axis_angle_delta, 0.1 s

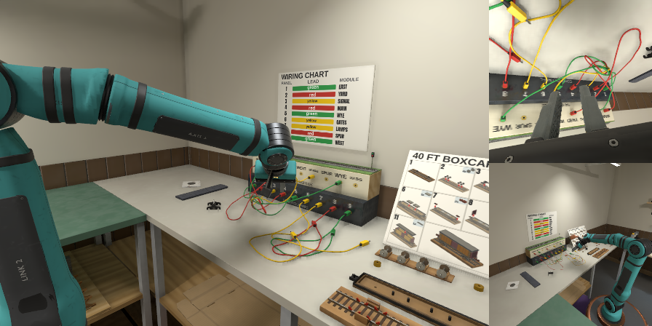R 501 -354 156, 71 5 -70, -8 100 -1, 25. Camera -336 -447 417, 95 22 -21, 22 -97 0

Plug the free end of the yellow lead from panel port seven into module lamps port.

position: -2.4 -3.4 -4.6; rotation: 0.06 0.09 0.99 7.0
